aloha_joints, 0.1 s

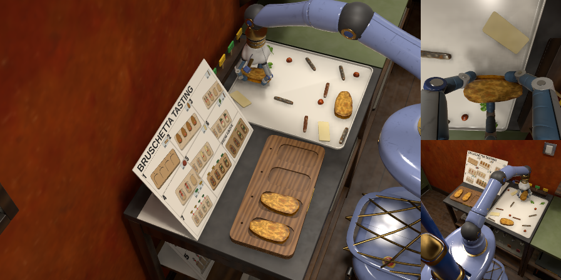R joints -3 59 -16 59 15 63 13, 670 -55 42, 1 -1 -100, 90 -43 1, 63, tips 0 -38 144, 32 18 143, -38 21 145. Torso joints 505. Base. Camera 186 1116 1309, 31 -54 -78, -90 -43 -7
[-0.049, 1.037, -0.285, 1.032, 0.269, 1.095, 0.221, 0.44, 0.000, -0.038, 0.144, 0.032, 0.018, 0.143, -0.038, 0.021, 0.145, 0.505, 0.000, 0.000, 0.000]

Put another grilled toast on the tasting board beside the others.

[-0.052, 1.031, -0.288, 1.029, 0.270, 1.105, 0.222, 0.33, 0.000, -0.033, 0.142, 0.025, 0.018, 0.142, -0.025, 0.014, 0.142, 0.505, 0.000, 0.000, 0.000]
